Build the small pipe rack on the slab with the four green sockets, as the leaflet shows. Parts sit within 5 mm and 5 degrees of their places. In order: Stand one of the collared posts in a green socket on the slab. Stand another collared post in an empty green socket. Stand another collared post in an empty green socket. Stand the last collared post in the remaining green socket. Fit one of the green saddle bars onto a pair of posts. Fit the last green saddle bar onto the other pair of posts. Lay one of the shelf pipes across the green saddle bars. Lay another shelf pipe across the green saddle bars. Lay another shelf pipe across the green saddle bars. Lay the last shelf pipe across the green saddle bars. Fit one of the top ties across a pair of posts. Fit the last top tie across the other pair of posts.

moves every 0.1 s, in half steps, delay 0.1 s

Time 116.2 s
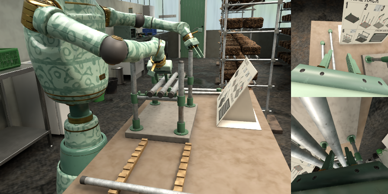C517 R520571539515585551404500529033e474519449 L585557624549582471448501415045e488495651

R499488497
R496468492
R499444480498498499500
R505422467497496498500
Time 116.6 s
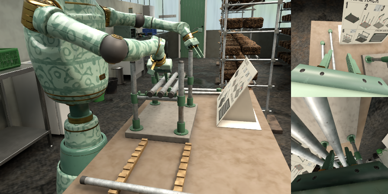C517 R520567537515585551404500528033e474516446 L585557624549582471448501415045e488495651

R510426446491490496504
R511452420483480493500
R504476399480472491503
R490490387479470488500
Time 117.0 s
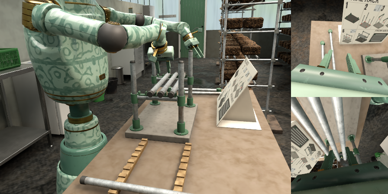C517 R522554524514588545402507518039e473506437 L585557624549582471448501415045e488495651

R478494383477470487500
R472496382475470488500
R469498382475470488503
R470500383476470489500
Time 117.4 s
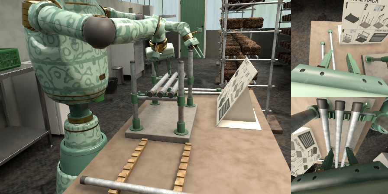C517 R517553500515593533402517495042e463502422 L585557624549582471448501415045e488495651

R469500382476470489500
R469500382476470489500
R469502382476470489500
R470508383476470489500
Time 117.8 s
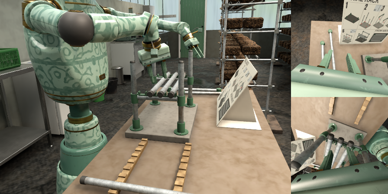C517 R511553475518596520407523471042e449500410 L585557624549582471448501415045e488495651

R471514386476472489503
R470520388476472489500
R470526390475470488500
R473532394475470488500
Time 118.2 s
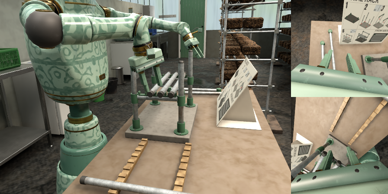C517 R505556451524597508418524448045e433500401 L585557624549582471448501415045e488495651

R476538397476470489500
R478546401477472487500
R479554403477472487500
R478560408477470487500
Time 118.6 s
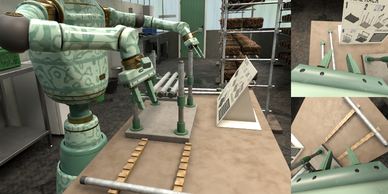C517 R500565429532595497434520428045e417502397 L585557624549582471448501415045e488495651

R480568409475470488503
R482574413476472486500
R482576416477472487500
R481574417477472487500
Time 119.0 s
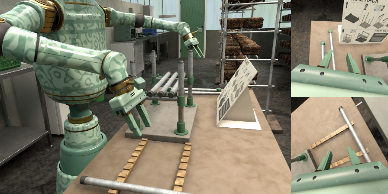C517 R496580409542590489453512413048e408503397 L585557624549582471448501415045e488495651

R485574422479474488500
R493572432482476490500
R504562452488484492500e520524506
R512546475e524520507
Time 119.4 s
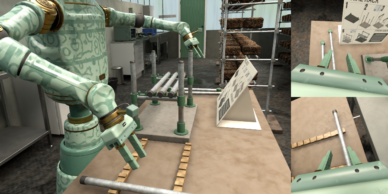C517 R494595394551585485470501405048e408507398 L585557624549582471448501415045e488495651

R514526493
R507512500498500499500
hold
hold
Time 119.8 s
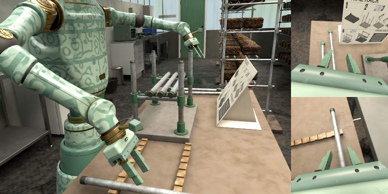C517 R496601392552584485472500404048e410510399 L585557624549582471448501415045e488495651

hold
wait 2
R502498501
hold
hold
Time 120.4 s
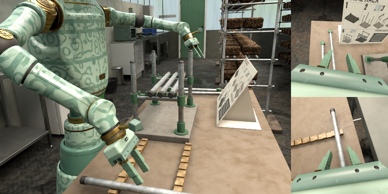C517 R496600392553584484471500404048e410510399 L585557624549582471448501415045e488495651

hold
R508512498
R517526497503500499500
R525538495
R529542493
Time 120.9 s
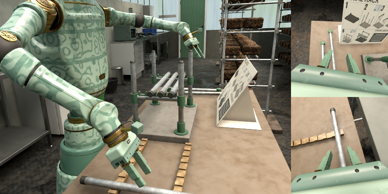C517 R499604391553584485471501404048e415513400 L585557624549582471448501415045e488495651

R527542492
R522536493
R516528494
R512522496
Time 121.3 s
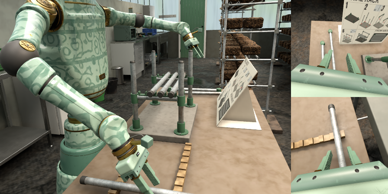C517 R504613390553584486471502404048e422519404 L585557624549582471448501415045e488495651

R507512497
R501504498
hold
R500498500500500500460
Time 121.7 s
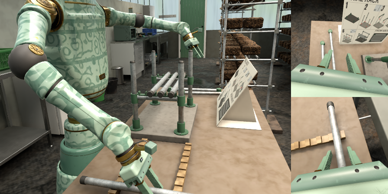C517 R506615389553584485471501404048e424520405 L585557624549582471448501415045e488495651

R500498500500500500460
R500500500500500500469
hold
hold
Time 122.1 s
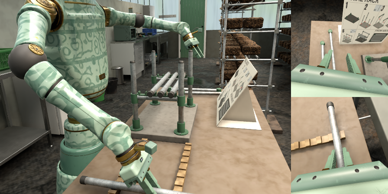C517 R506615389553584485471501404021e424520405 L585557624549582471448501415045e488495651

hold
R499478502
R501454503
R503424509500496500500
R505406521501492498500
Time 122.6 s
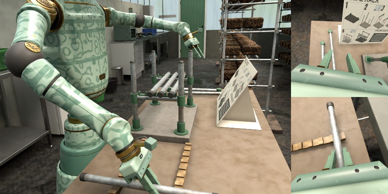C517 R506609390553584486472501404021e421515402 L585557624549582471448501415045e488495651

R511400541501482498500
R517402560500474500500
R521406570500470500500
R522408575500468500500
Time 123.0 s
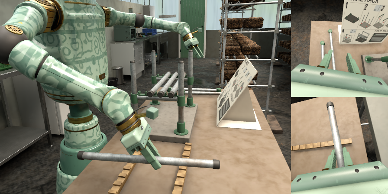C517 R509589399554584493486501401021e416505398 L585557624549582471448501415045e488495651

R522408575500468500500
R522406575501468498500
R520408574501470498500
R520408574500470500500
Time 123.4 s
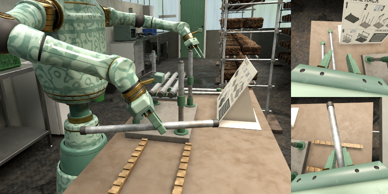C517 R513570415555583506509501400021e416499397 L585557624549582471448501415045e488495651

R522408575500468500500
R520408577500468500500
R518410577500468500500
R518408580501468498500e542468506
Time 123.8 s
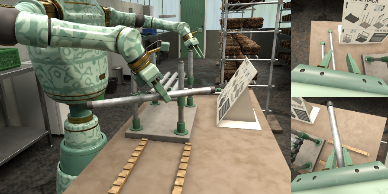C517 R517551431552584517531500405021e421495397 L585557624549582471448501415045e488495651

R517414582501470498500
R515418585500470500500
R511424590500468500500
R509434598500468500500
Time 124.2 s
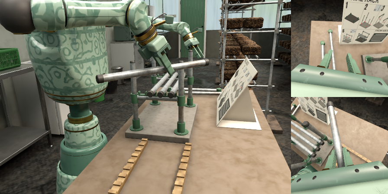C517 R520533448547584528551500414021e431489400 L585557624549582471448501415045e488495651

R500454607501472498500
R492476611500476500500
R486494616502476501500
R485504615502476501500e558494532
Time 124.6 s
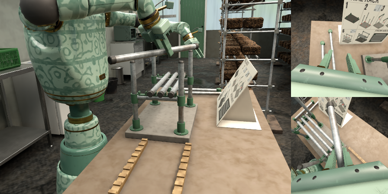C517 R520526471540584537568500426021e444486405 L585557624549582471448501415045e488495651

R483508614500476500500e562496540
R482508616500476500500e565496547
R484508617500474500500
R485508615501474498500
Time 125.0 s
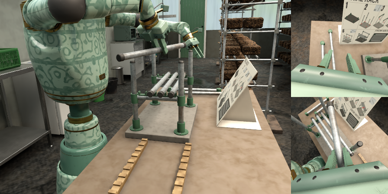C517 R516528496533584544580500440021e458486415 L585557624549582471448501415045e488495651

R483508614501474498500
R483508614500474500500
R484512612500474500500
R484520610500476500500
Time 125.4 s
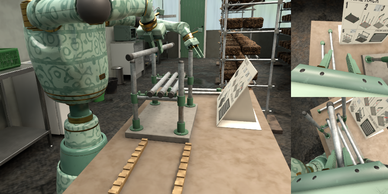C517 R513530520524584549590500456021e471488430 L585557624549582471448501415045e488495651

R485540596500478500500e543526572
R488562579500482500500e531540562
R492584550501490498500e515556542
R495594525501494498500
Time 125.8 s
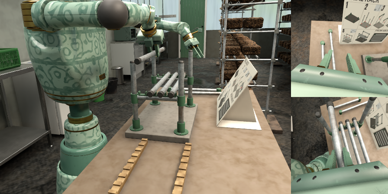C517 R510541540516584552596500471021e478496444 L585557625549582471448501415045e488495651

R497596508
R498588499
R499568494
R499546494
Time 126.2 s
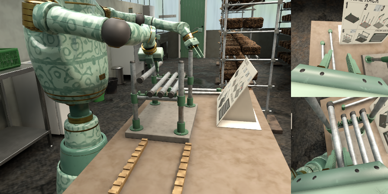C517 R510560542515584553596500472021e476509446 L585557624549582471448501415045e488495651

R499520497
hold
hold
hold
hold
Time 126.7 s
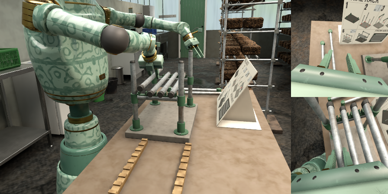C517 R510565542515584553596500472021e476510446 L585557624549582471448501415045e488495651

hold
R497498498
hold
R498498499
R498498499499500502500
hold
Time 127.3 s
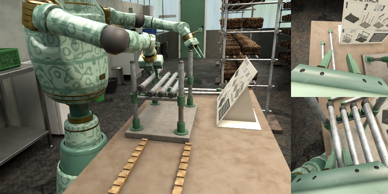C517 R510565542515584552596500472021e476510446 L585557624549582471448501415045e488495651

R500502500
R501510503
R501518503498500499500
R499520502
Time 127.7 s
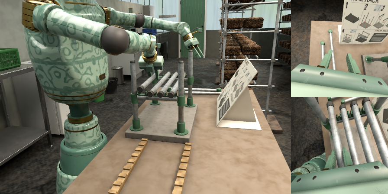C517 R510567542515584552596500472021e476512447 L585557624549582471448501415045e488495651

R497518501
R498516499
R499510497
R498504499
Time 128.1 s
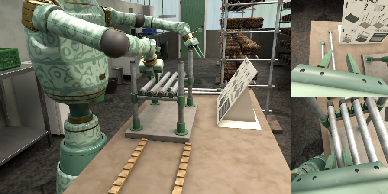C517 R510571542515584552596500472021e475514447 L585557624549582471448501415045e488495651

hold
hold
R498498499499500502500
hold
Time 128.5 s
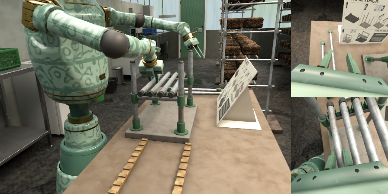C517 R510571542515584552596500472021e475514447 L585557624549582471448501415045e488495651

hold
R498498499500500500512
hold
hold
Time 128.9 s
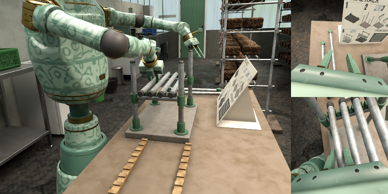C517 R510571542515584552596501472033e475514447 L585557624549582471448501415045e488495651

R500500500
R499490497
R497470491
R496444481498502499500
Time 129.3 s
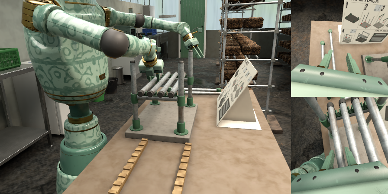C517 R510568541515584552596501471033e475512446 L585557624549582471448501415045e488495651

R496422466498506499500
R500414447500516500500
R506418427500526500500
R510428410501534498500
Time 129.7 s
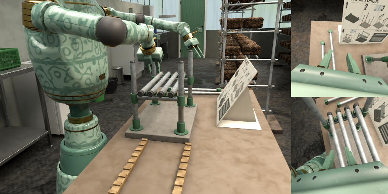C517 R510551531521584549592500461033e473501436 L585557624549582471448501415045e488495651

R513436402501536498500
R515444396502534501500
R514456391500532500500
R514466386500530500500
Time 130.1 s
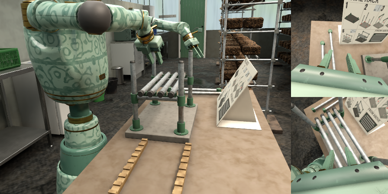C517 R513540509534584544580499440033e463492420 L585557624549582471448501415045e488495651

R515474385500526500500
R516482383500524500500
R516490380500524500500
R516506383500526500500
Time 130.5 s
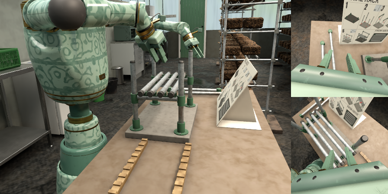C517 R517535484541583537567500426033e448490408 L585557624549582471448501415045e488495651

R519524387500530500500
R520542393498534499500e451512476
R521556401498536499500
R521570408500538500500
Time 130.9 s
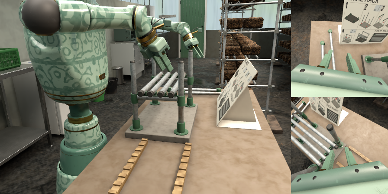C517 R521543462549583526548500412033e437493402 L585557624549582471448501415045e488495651

R522578418501540498500
R521584427499540497500
R520590431499540497500
R518592437498540499500
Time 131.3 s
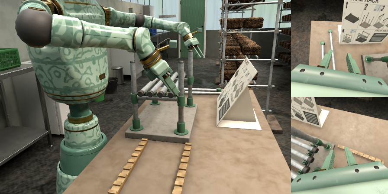C517 R526561445555582512521500402033e434501402 L585557624549582471448501415045e488495651

R517586446500536500500
R513572460501530498500
R509550472499522497500
R505528486498512499500
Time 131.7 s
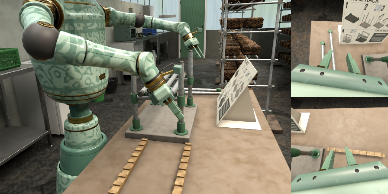C517 R529577435557582500499500400033e436508404 L585557624549582471448501415045e488495651

R502510494
hold
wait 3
R501498503
hold
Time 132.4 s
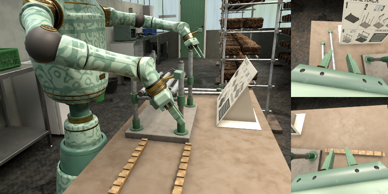C517 R529578435557582498497500400033e437509405 L585557624549582471448501415045e488495651

hold
hold
B499499500
B498495501
B497493502
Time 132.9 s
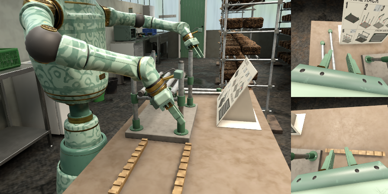C517 R529578435557582498497500400033e436509404 L585557624549582471448501415045e488495651

hold
hold
hold
hold
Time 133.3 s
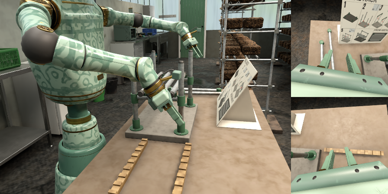C517 R528578434557582498497500400033e436509403 L583557623549582471448501414045e487495650

hold
hold
R500504500 L500504500
R499518502e498526499 L500520500e499528502
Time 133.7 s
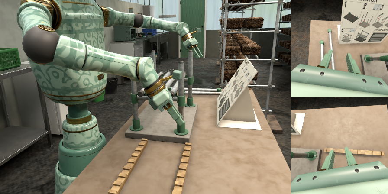C517 R528578434557582498497500400033e436509404 L583557623549582471448501414045e487495650

R499538502e497550498 L500538500e498554503
R498552499e498560496 L500550500e499564502
R501552498e499558497 L500552500500500500500e501560503
R500548500500500500500e499556497 L499548502e501556503
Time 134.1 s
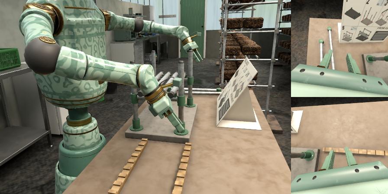C517 R528587434557582498497500400033e436520403 L583566623549582471448501414045e486507650

R499542502e498554496 L499542502e499552504
R500530500e497548493 L500530500e498548506
R498518499e496538492 L498516499e496538507
Le495520504
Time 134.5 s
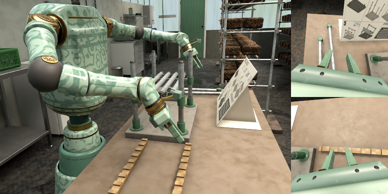C517 R528595434557582498497500400033e435531402 L583574623549582471448501414045e486517651

R500496500
hold
hold
hold
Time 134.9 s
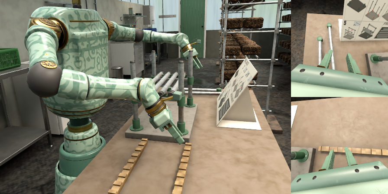C517 R528595434557582498497500400033e435531402 L583574624549582471448501414045e486518651

L498514513
L497528529499498497500
L496548548499496497500
L493562563499492497503
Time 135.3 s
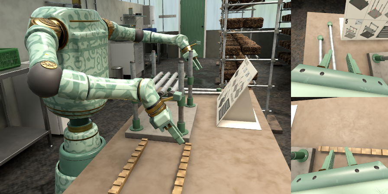C517 R528595434557582499497500400033e435531402 L583578628550582471449501414045e485519652

L485566572498486496500
L473560576498480496500
L451552573498476496500
L436548565499474497500
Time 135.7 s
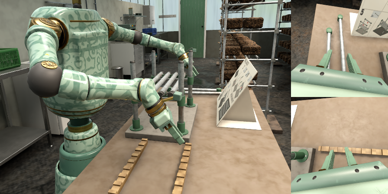C517 R528595434557582499497500400033e435531402 L579592643555580476459501409048e479521655

L442546553499478497500
L461546539498482499500
L488540518
L508530503
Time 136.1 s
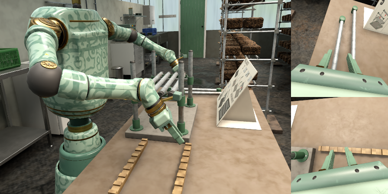C517 R528595434557582499497500400033e435531402 L568601653559579484473501404048e475520657

L509516497
hold
hold
L509510497
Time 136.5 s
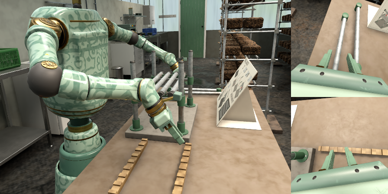C517 R528595434557582498497500400033e435531402 L570604653559579484473501404048e476522656

L521524495
L529538493
L533542494503498499500
L532540492
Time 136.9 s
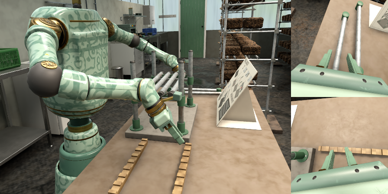C517 R528595434557582498497500400033e435531402 L574610652559579484473501404048e481531651

L529534493
L522528496
L515520496
L508510498
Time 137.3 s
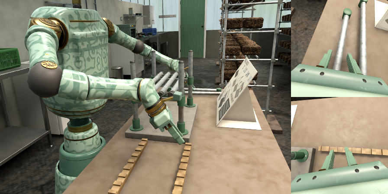C517 R528595434557582498497500400033e435531402 L580618650559579485474502404048e487538643

hold
hold
L498500499500500500460
L498500499500500500460
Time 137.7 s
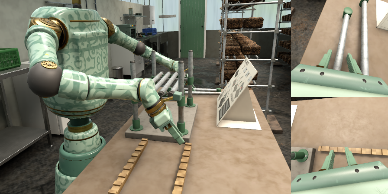C517 R528595434557582498497500400033e435531402 L581618650559579485474502404047e487538643

L500500500500500500466
hold
hold
hold
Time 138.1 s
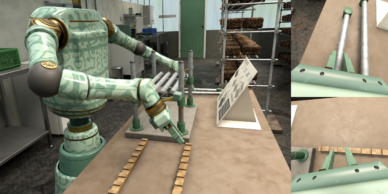C517 R528595434557582498497500400033e435531402 L580618650559579485474502404022e487538642

L500480500
L498456499
L498426496500504500500
L498406489498510499500
